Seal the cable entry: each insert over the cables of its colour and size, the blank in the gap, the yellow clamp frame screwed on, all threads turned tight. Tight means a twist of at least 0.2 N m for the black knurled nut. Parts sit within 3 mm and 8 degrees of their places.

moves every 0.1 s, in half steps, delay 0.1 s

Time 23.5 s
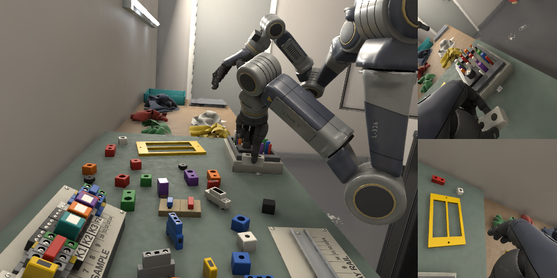C516 R521529506500600500406500535096t515488623i521606624m504606625r487607622l472604602e602521531 L534561428500600500484500401010t515471624i516434625m507457567r491460560l479461554e576555367

L517476595503486500500
L515482596503486500500m500499498r500499499l500499499e409488522
L516488599503486500500e412482531
L514492598502486501500e424476545
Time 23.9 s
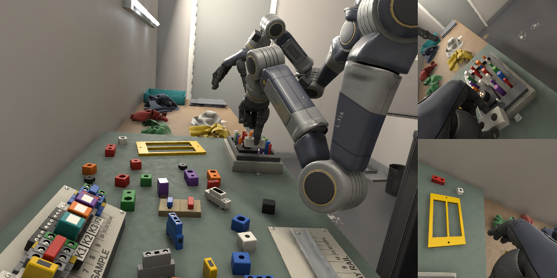C516 R521529506500600500406500535096t515488623i521606624m504606625r487607622l472604602e601521531 L538556452500600500495500400011t515471624i516434625m507456564r490460558l479460552e552553372

L516496599502486501500
L517500595503488500500m500499499r500499499l500499499
L512506577503490500500
L506510555502492501500
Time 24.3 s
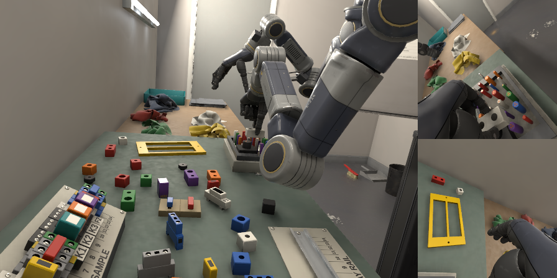C516 R521529506500600500406500535096t515488623i521606624m504606625r487607622l472604602e602521531 L542555473500600500504500400011t515471624i516434625m507455563r490459557l478459552e541547385

L504508528r499498499l500499499
hold
L500500497
hold
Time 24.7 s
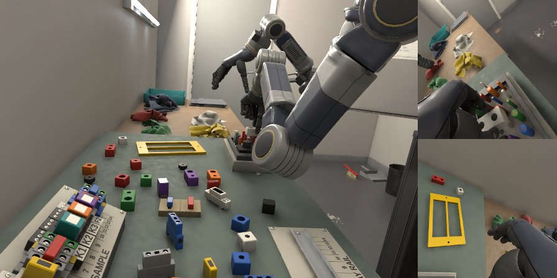C516 R521529506500600500406500535096t515488623i521606624m504606625r487607622l472604602e602521531 L542557479499600500507500400011t515471624i516434625m507455563r490457556l478458551e540546387

L500500497
L498508499501498498500
L496518499501496498500
L497522498
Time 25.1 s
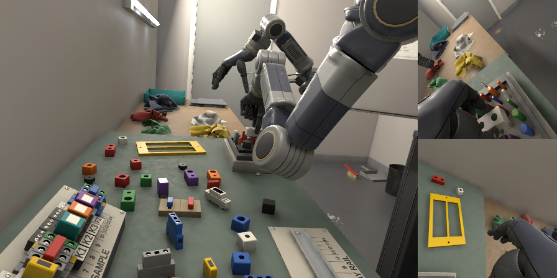C516 R521529506500600500406500535096t515488623i521606624m504606625r487607622l472604602e602521531 L542557479500600500507500400011t515471624i516434625m507455563r490457556l478458551e541547386

L500522497
L501526498
L501524498t501487496i502513496
L500514497t500495499i500505499
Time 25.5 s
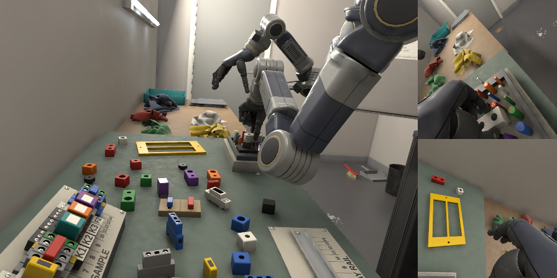C516 R521529506500600500406500535096t515488623i521606624m504606625r487607622l472604602e602521531 L542564479500600501509500400011t516471624i516434625m507455563r490457556l478458551e543549384

Lt500501500i500499500
Lt500502500i500498500
Lt500503500i500497500
Lt500503500i500497500
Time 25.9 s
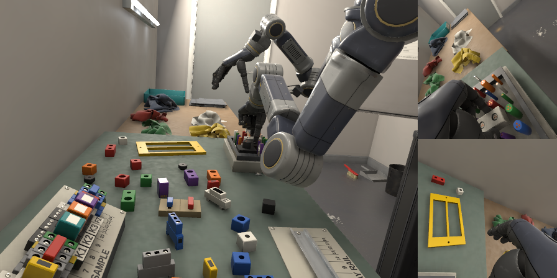C516 R521529506500600500406500535096t515488623i521606624m504606625r487607622l472604602e602521531 L542565479500600501509501400015t516473624i516432625m507455563r490457556l478458551e544549384

hold
Lt500503500m500501504r500501502l500501501
Lt500503500i500499500m500501506r500502506l501502505
hold
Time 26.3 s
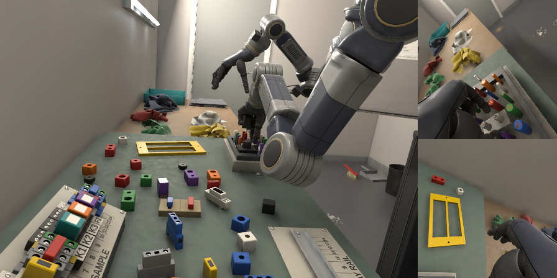C516 R521529506500600500406500535096t515488623i521606624m504606625r487607622l472604602e602521531 L541565479500600501509501400019t516476624i516430625m507455565r490458557l478459551e544549384

Lm500501504l501501504
Lr500500502
hold
R504498501 L502494497t500504500i500496500m500500502r500500502l500500501
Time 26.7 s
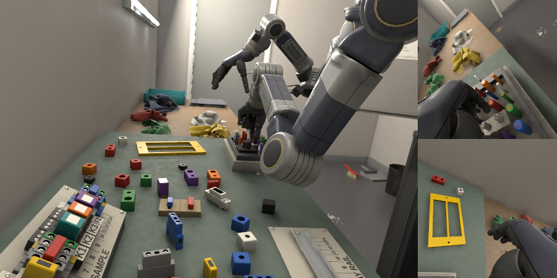C516 R521529506500600500406500535096t515488623i521606624m504606625r487607622l472604602e602521531 L541565479500600501509501400020t516478624i515429625m507457570r490459562l479460556e544549384

R519498512 L498474493m500500503l500500502
R535498526 L486454485m500500503r500500502
R552498544 L459466462499498502500m500500503r500500502l500500502
R563498552 L432488441499496502500
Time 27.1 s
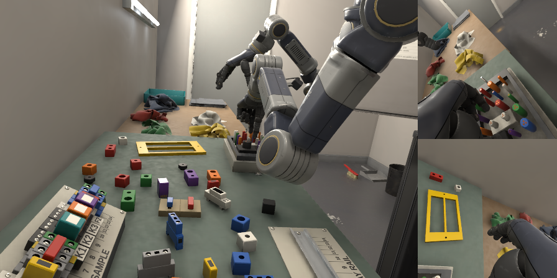C516 R528529512500600500406500535096t515488623i521606624m504606625r487607622l472604602e610524530 L537558475499600501509501400025t515481624i515425625m507457573r490459564l478460558e542548383

R568498556e582514481 L422500431l501500501
R568498556e577512478 L418502429500496500500r500501501
R567500558e570512473 L418502429
R564500555e562510471 L419502432498498499500
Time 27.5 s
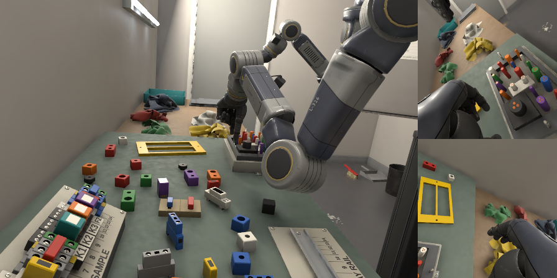C516 R543529525499600500406500534096t515488623i521606624m504606625r487607622l472604602e628527525 L519559461499600501512501401026t515481624i515425625m507457574r490460566l479460559e544550375

R554498545 L419502432498498499500
R539498532 L417502430500496500500
R521498516 L417502430500496500500
L419502432500496500500
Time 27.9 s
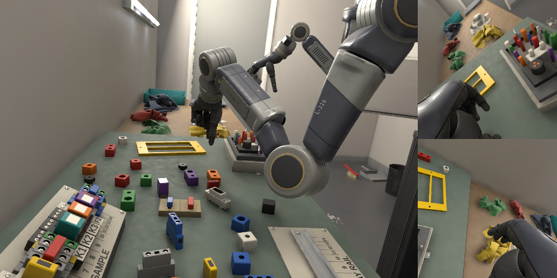C516 R552529533499600500406500535096t515488623i521606624m504606625r487607622l472604602e635528520 L501559446500600500514500401026t515481624i515425625m507457574r490460566l479460559e542550370

L419502432
L420502430499498502500
L420500430499496502500
L422502431500496500500e465480476
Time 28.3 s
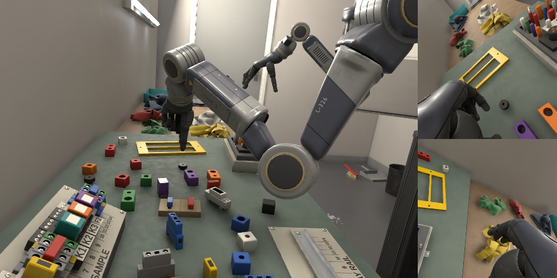C516 R551529533500600500406500535096t515488623i521606624m504606625r487607622l472604602e635528520 L485560433500600500516500401026t515481624i515425625m507457574r490460566l479460559e539548367

L422510434500496500500
L428522439
L454538461
L482548481499498502500
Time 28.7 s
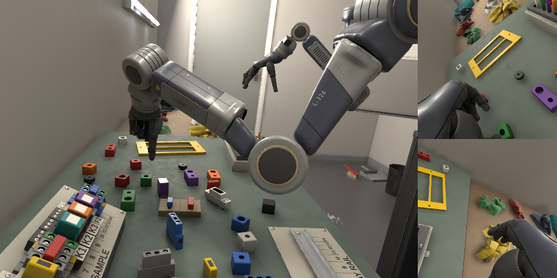C516 R551529533500600500406500535096t515488623i521606624m504606625r487607622l472604602e635528520 L468563420500600500518500402026t515481624i515425625m507457574r490460566l479460559e532544363

L496534495
hold
hold
hold
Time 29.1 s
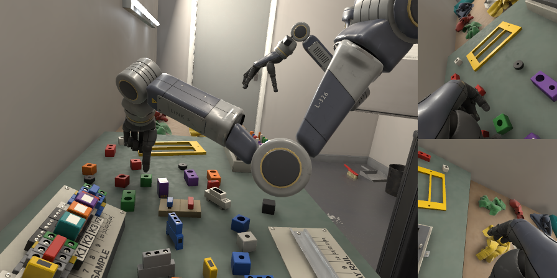C516 R552529533500600500406500535096t515488623i521606624m504606625r487607622l472604602e635528520 L467569419500600500519500402026t515481624i515425625m507457574r490460566l479460559e533545363

hold
hold
R504498498
L503498500
R502498497
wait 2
